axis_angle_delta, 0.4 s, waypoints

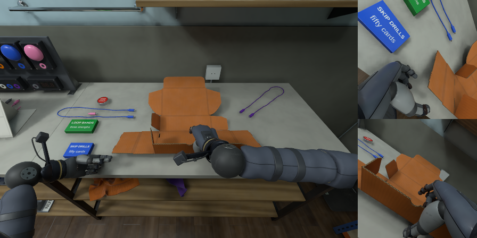R 467 23 99, 25 20 -95, 91 27 30, 60, tips 15 -4 124, 15 98 126, 6 44 74, -10 40 66, -21 39 60. L 386 329 43, 40 -88 -24, -51 -44 74, 47, tips 15 -5 125, 15 -89 125, 6 -44 74, -10 -40 66, -21 -39 60. Base. Head 10 45. Camera 130 14 563, 69 12 -71, 18 -98 0

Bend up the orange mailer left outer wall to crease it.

right position: 0.0 0.0 -0.1; thumb: 0.0 0.0 0.0; index: 0.1 0.0 0.0; middle: 0.0 0.0 -0.1; ring: 0.0 0.0 -0.1; little: 0.0 0.0 0.0
left position: 0.5 -1.5 2.2; rotation: -0.01 0.02 1.00 0.5; gripper: 4.7; thumb: 0.0 0.0 0.0; index: 0.0 0.0 0.0; middle: 0.0 0.0 0.1; ring: 0.0 0.0 0.1; little: 0.0 0.0 0.0
base: 0.0 0.0 0.0
